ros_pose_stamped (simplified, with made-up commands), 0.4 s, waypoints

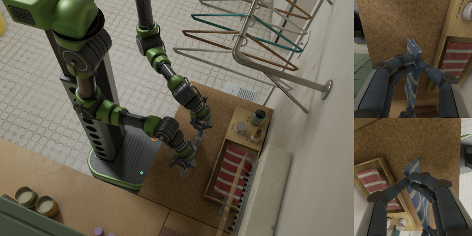R 441 -279 1025, 10 -4 -99, -96 27 -11, 0, tips 0 -14 143, 12 4 144, -12 1 145. L 459 -85 1025, 11 0 -99, 99 -9 11, 1, tips 0 14 144, 12 -6 143, -12 -1 146. Base. Camera 496 -760 2285, -10 47 -87, 96 29 4
right_pose: {position: {x: 0.4408, y: -0.2788, z: 1.0253}, orientation: {x: -0.602, y: 0.797, z: -0.046, w: 0.031}}
right_gripper: {position: 0.0000}
right_thumb: {thumb_x: 0.0000, thumb_y: -0.0142, thumb_z: 0.1430}
right_index: {index_x: 0.0115, index_y: 0.0042, index_z: 0.1439}
right_middle: {middle_x: -0.0115, middle_y: 0.0012, middle_z: 0.1453}
left_pose: {position: {x: 0.4587, y: -0.0847, z: 1.0246}, orientation: {x: 0.738, y: 0.673, z: 0.040, w: 0.040}}
left_gripper: {position: 0.0007}
left_thumb: {thumb_x: 0.0000, thumb_y: 0.0143, thumb_z: 0.1436}
left_index: {index_x: 0.0115, index_y: -0.0055, index_z: 0.1433}
left_middle: {middle_x: -0.0115, middle_y: -0.0014, middle_z: 0.1460}
base: {forward: 0.0000, left: 0.0000, turn_left: 0.000}

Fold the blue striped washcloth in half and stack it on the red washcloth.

right_pose: {position: {x: 0.5392, y: -0.2899, z: 1.0563}, orientation: {x: -0.608, y: 0.774, z: -0.146, w: 0.101}}
right_thumb: {thumb_x: 0.0000, thumb_y: -0.0036, thumb_z: 0.1389}
right_index: {index_x: 0.0115, index_y: -0.0006, index_z: 0.1417}
right_middle: {middle_x: -0.0115, middle_y: -0.0090, middle_z: 0.1403}
left_pose: {position: {x: 0.5565, y: -0.0953, z: 1.0549}, orientation: {x: 0.727, y: 0.663, z: 0.129, w: 0.127}}
left_gripper: {position: 0.0000}
left_thumb: {thumb_x: 0.0000, thumb_y: 0.0024, thumb_z: 0.1387}
left_index: {index_x: 0.0115, index_y: -0.0013, index_z: 0.1415}
left_middle: {middle_x: -0.0115, middle_y: 0.0110, middle_z: 0.1402}
base: {forward: 0.0001, left: 0.0000, turn_left: 0.000}
